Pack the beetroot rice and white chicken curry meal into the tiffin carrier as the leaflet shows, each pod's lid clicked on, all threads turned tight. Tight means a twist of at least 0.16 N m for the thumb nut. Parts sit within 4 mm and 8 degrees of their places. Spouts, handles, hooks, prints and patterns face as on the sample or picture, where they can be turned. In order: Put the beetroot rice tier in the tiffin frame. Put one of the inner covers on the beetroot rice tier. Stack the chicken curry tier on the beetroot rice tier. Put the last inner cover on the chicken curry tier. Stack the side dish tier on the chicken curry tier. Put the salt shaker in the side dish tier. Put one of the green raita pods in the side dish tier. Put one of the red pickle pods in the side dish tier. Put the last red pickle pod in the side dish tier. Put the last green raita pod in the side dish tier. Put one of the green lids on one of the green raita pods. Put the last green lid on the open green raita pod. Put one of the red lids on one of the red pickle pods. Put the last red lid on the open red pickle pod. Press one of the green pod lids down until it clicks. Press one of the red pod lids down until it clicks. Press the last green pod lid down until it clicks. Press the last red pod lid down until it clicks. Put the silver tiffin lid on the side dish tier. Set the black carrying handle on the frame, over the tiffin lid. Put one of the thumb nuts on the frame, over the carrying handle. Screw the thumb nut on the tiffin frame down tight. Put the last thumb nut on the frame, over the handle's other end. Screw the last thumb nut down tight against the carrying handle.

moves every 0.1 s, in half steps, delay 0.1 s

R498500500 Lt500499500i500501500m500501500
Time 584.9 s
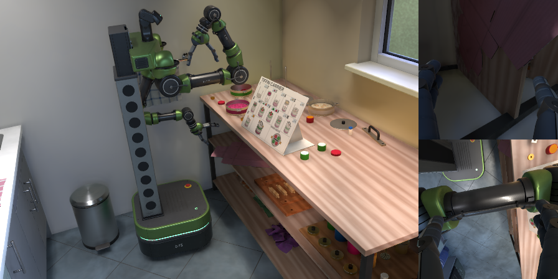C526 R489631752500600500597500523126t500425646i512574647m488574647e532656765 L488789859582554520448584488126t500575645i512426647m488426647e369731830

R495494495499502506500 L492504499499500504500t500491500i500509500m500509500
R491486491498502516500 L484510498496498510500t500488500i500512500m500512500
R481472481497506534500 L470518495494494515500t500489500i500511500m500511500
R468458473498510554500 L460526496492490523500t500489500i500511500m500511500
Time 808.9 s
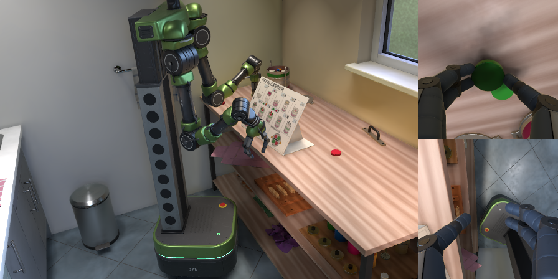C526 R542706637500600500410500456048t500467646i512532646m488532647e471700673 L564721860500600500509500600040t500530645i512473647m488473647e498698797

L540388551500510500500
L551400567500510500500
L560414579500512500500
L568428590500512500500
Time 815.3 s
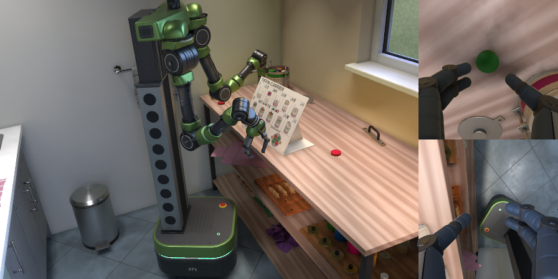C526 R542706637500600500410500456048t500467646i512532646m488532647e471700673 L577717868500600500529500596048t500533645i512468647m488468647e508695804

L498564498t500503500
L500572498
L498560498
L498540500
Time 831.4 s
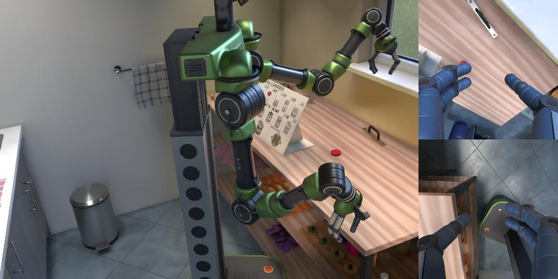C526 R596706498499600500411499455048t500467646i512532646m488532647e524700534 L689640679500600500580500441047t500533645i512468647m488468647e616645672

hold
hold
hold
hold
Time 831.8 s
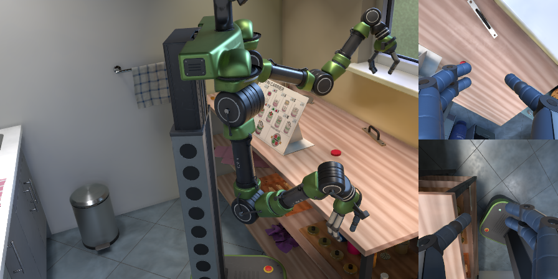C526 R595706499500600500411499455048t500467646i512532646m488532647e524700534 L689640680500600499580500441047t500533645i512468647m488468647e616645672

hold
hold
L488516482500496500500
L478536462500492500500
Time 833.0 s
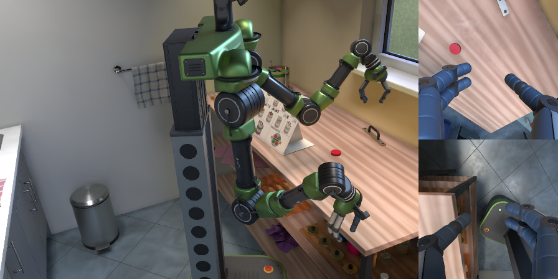C526 R595706498499600500411499455048t500467646i512532646m488532647e524700534 L672668660501600499590499455047t500533645i512468647m488468647e597675658

L420610500500482502500
L421610512500482500500
L422608526500482500500
L424606536500482500500
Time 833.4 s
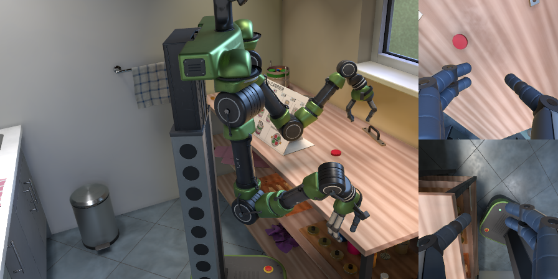C526 R595706498500600500411499455048t500467646i512532646m488532647e524700534 L659688659500600500594500466047t500533645i512468647m488468647e578689654

L427604543500482500500
L432602546500484500500
L444590544502486502500
L458574535502488500500
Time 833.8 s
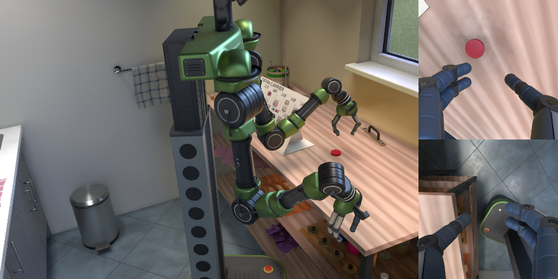C526 R595706499500600500411499455048t500467646i512532646m488532647e524700534 L645707666500600499597500477047t500533645i512468647m488468647e557697652

L475544519
L489520508
hold
L498500500
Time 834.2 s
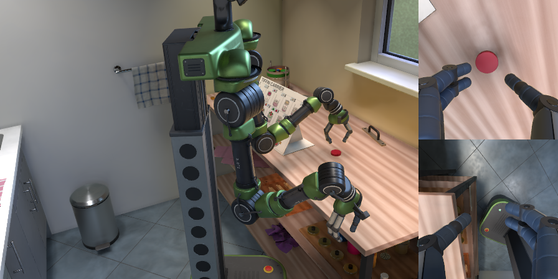C526 R595706499500600500411499455048t500467646i512532646m488532647e524700534 L640717670501600500598499482047t500533645i512468647m488468647e548699651

hold
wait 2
L498520498t500504500i500496500m500496500
L498542498498500502500
L496564499
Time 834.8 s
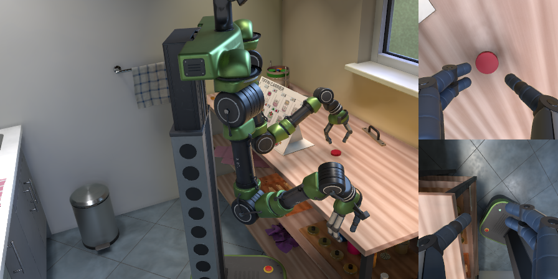C526 R595706499500600500411499455048t500467646i512532646m488532647e524700534 L640718670501600500598500482049t500533645i512468647m488468647e548699651

L498570498
L498560498
L498540498
L498518500
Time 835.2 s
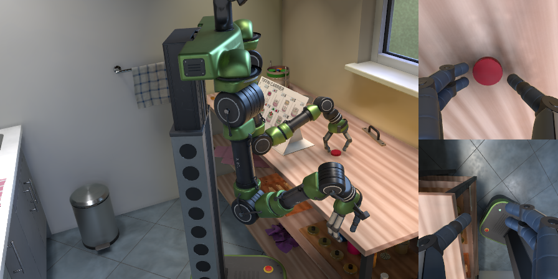C526 R595706499500600500411499455048t500467646i512532646m488532647e524700534 L640730670499600499598501482055t500536645i512465647m488465647e544700650

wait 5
L498500500
hold
hold
Lt500495500i500505500m500505500
L498500500500502500500
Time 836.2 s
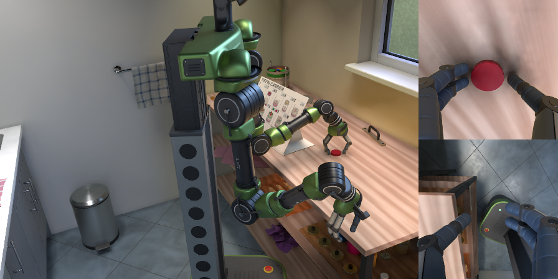C526 R595706498500600500411499455048t500467646i512532646m488532647e524700534 L640732670499600500598501482055t500536645i512465647m488465647e543700649

Li500505500m500505500
Lt500495500i500505500m500505500
Lt500495500i500505500m500505500
Lt500495500i500505500m500505500
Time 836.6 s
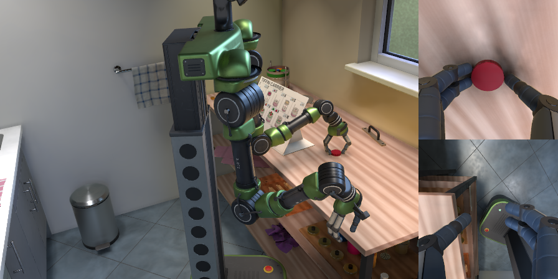C526 R595706498500600500411499455048t500467646i512532646m488532647e524700534 L640732670499600500598501481044t500531645i512470647m488470647e543700649

Lt500499500i500501500m500501500
Lt500496499i500503499m500504499
L498492500t500491498i500506498m500507498
L500480500500498500500t500488497i500508498m500509498
L500454502
L502430502500500498500i500509498m500509498
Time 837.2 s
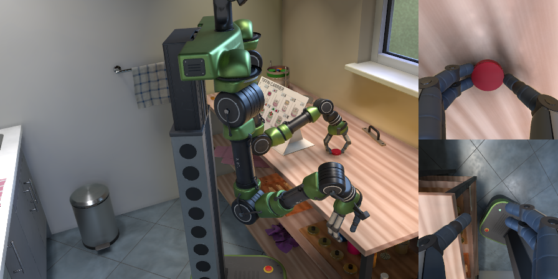C526 R596706499499600500411499455048t500467646i512532646m488532647e524700534 L640730670499600500598501481040t500529645i512472646m488472647e544700650

L506406501500502500500
L513390502500504500500
L523378503500504500500
L532372506500504500500
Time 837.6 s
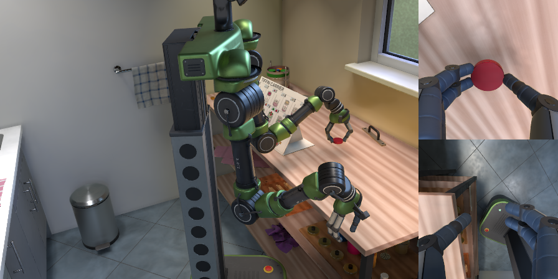C526 R595706498500600500411499455048t500467646i512532646m488532647e524700534 L642714670500600500598500480040t500529645i512472646m488472647e550699651

L542372508500504500500
L551374508500506500500
L559378510
L566382513500504502500
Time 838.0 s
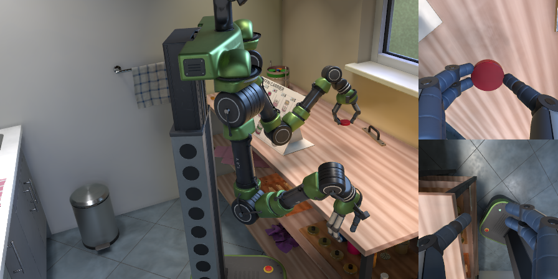C526 R596706499500600500411499455048t500467646i512532646m488532647e524700534 L650691672500600500597500477040t500529645i512472646m488472647e568693657

L573386516500504500500
L578390521500506500500
L581394526
L582398532500504500500
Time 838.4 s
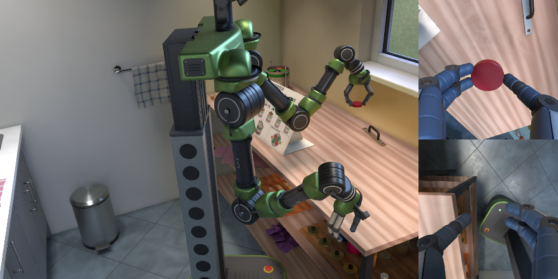C526 R596706499500600500411499455048t500467646i512532646m488532647e524700534 L663671675499600500597501474040t500529645i512472646m488472647e589681663

L583400538500504498500
L583404546500506498500
L577408560
L568414572500504498500
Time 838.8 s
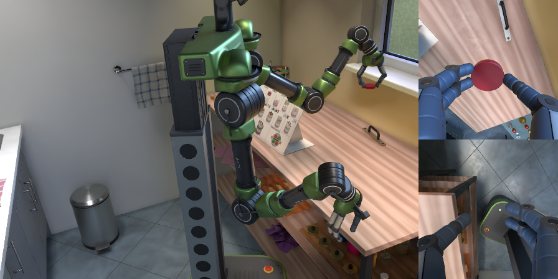C526 R596706499500600500411499455048t500467646i512532646m488532647e524700534 L679654682499600499596501471040t500529645i512472646m488472647e605663669

L551422590500504498500
L533430602500506498500
L509444615
L486458621502504498500
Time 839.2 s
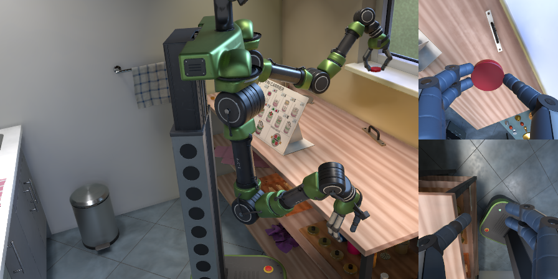C526 R596706499500600500411499455048t500467646i512532646m488532647e524700534 L688640699499600499595501469040t500529645i512472646m488472647e613645679

L461474622502504498500
L445488621502504500500
L432502616502504500500
L426516607500506500500
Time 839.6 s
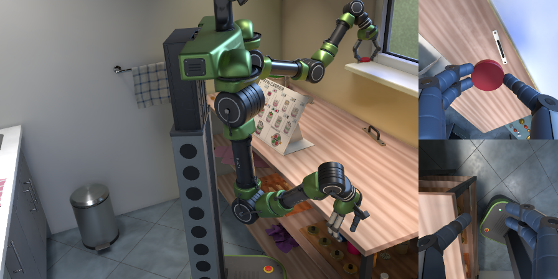C526 R595706499500600500411499455048t500467646i512532646m488532647e524700534 L682636721499600500594500466040t500529645i512472646m488472647e610637692

L425534595
L431546581500504500500
L446548558
L464540536
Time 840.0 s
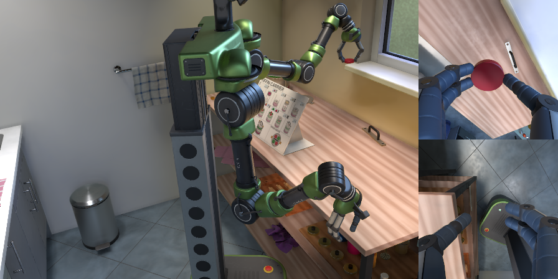C526 R595706499500600500411499455048t500467646i512532646m488532647e524700534 L669643738500600499593500464040t500529645i512472646m488472647e602640701

L481524516500502500500
hold
hold
hold
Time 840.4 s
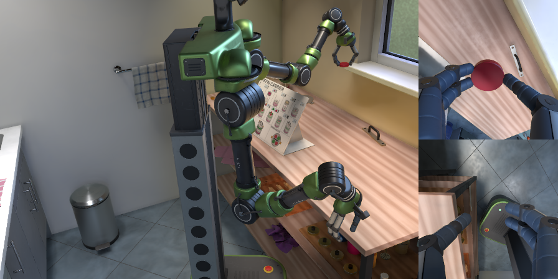C526 R596706499500600500411499455048t500467646i512532646m488532647e524700534 L666647741500600499593500463040t500529645i512472646m488472647e598644703

hold
hold
L497496496
hold
L497496495
L497496496
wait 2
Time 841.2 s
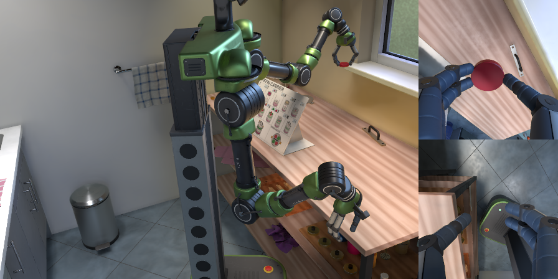C526 R596706499500600500411499455048t500467646i512532646m488532647e524700534 L666647741499600499593500463040t500529645i512472646m488472647e598644703

B499502500
B497506500
B494512500
B490519500
B486526500
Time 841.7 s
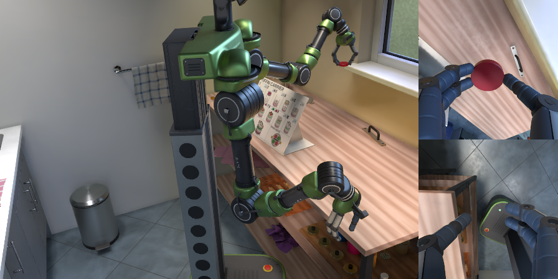C526 R595706501499600500411499455048t500467646i512532646m488532647e523700537 L665647743499600500593500463040t500529645i512472646m488472647e598644706

B483532501
B481537501
B478542500
B476547500
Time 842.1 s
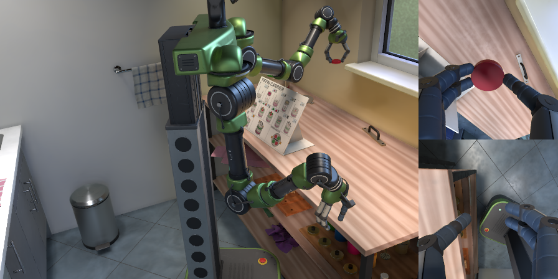C526 R589706515500600500411500454048t500467646i512532646m488532647e518700551 L659647758500600499593500463040t500529645i512472646m488472647e592644720

B474552501
B472555501
B470558501
B468561501
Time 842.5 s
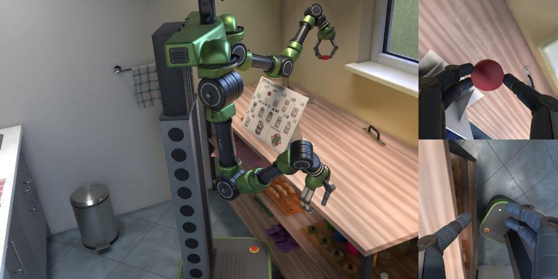C526 R581706539499600500411499454048t500467646i512532646m488532647e509700574 L651647781499600499593500463040t500529645i512472646m488472647e583644743

B467563501
B467564500
B467564500
B467564501
